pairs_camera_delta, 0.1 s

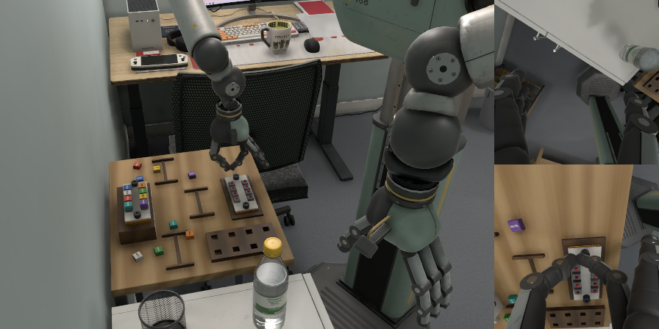R -43 1 1249, -1 80 60, 97 -14 19, 0, tips 0 -8 144, 23 88 141, 0 6 146, -23 89 140. L 196 152 689, -1 80 60, -65 -46 60, 126, tips 0 76 145, 23 -74 147, 0 -74 147, -23 -74 147. Camera 1629, 1 -80 -60

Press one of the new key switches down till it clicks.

R: position x=+0 y=-1 z=+0 thumb thumb_x=+0 thumb_y=+2 thumb_z=-1 index index_x=+0 index_y=+4 index_z=-3 middle middle_x=+0 middle_y=-3 middle_z=-1 ring ring_x=+0 ring_y=+3 ring_z=-2 | L: position x=+0 y=+0 z=+0
